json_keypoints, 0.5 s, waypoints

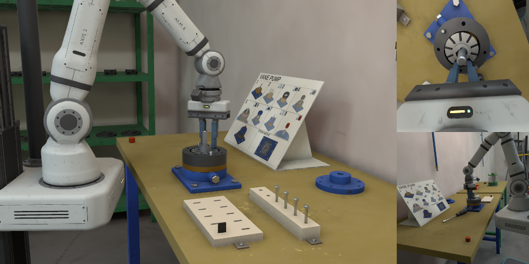R 422 91 98, 0 -1 -100, -94 35 0, 20. Base. Camera 352 -1056 368, 3 98 -20, 100 -3 0
{"arm": {"points": [422.2, 91.7, 218.2, 440.6, 83.7, 98.2, 403.3, 97.5, 98.2]}, "base": [0.0, 0.0, 0.000]}

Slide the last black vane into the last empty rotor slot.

{"arm": {"points": [422.7, 88.3, 256.1, 440.9, 80.0, 136.2, 403.8, 94.1, 136.1]}}
